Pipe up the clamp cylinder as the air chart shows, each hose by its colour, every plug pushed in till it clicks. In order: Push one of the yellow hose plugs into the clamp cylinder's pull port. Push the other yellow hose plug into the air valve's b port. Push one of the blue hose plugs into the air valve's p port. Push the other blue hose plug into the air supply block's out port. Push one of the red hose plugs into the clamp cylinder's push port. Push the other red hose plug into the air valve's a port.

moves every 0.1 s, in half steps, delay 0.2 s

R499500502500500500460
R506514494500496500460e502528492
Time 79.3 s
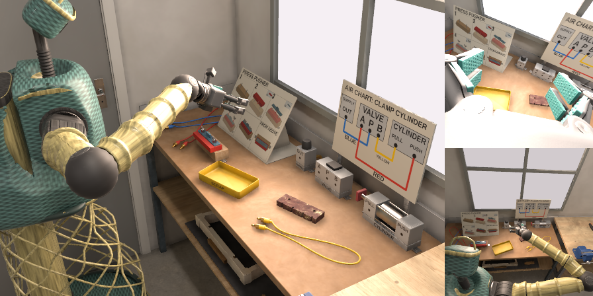C529 R501670642562547563568508427112e419644495

R516536482500490500460e504570480
R520550475497482501460e501586475
R520552475497472501464e494572479
R517546478497466501500e490554484
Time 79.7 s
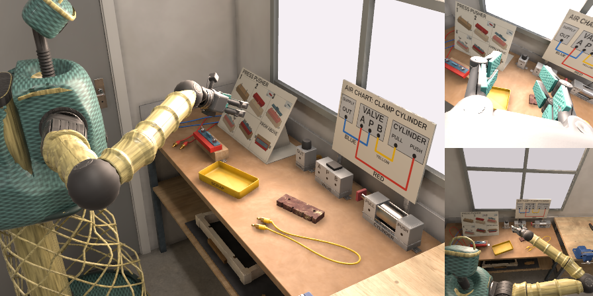C529 R503675640559548565571508430065e420651493

R515542479496466501500e495548488
R517544480496464499500e504544495
R517546478496464499500e505530497
R517546478496464501500e511510504
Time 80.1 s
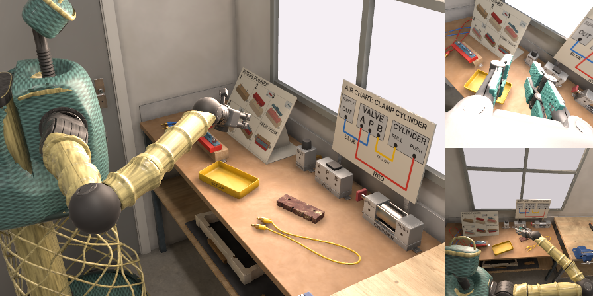C529 R507686634541550576586507450034e419665489

R517548478496460501500
R518552476496456499500
R521558471496452499500
R525566466496446499500
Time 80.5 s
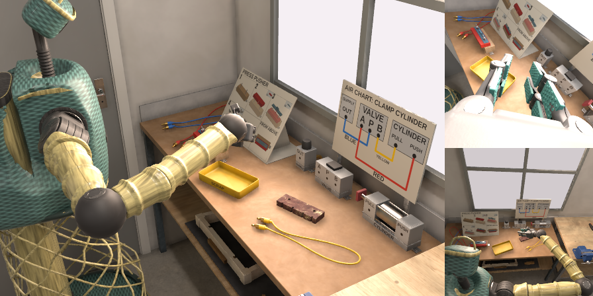C529 R511697629517552584597506477034e421669490

R528572463497442497500
R528574463495438496500
R529576461495438496500
R529576459495438494500
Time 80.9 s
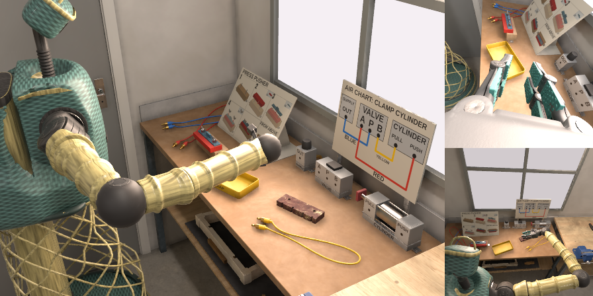C529 R517712621483554583598504518034e432666496

R529578459495438494500
R529576459495438494500
R531576459495438494500
R531574461495446494500
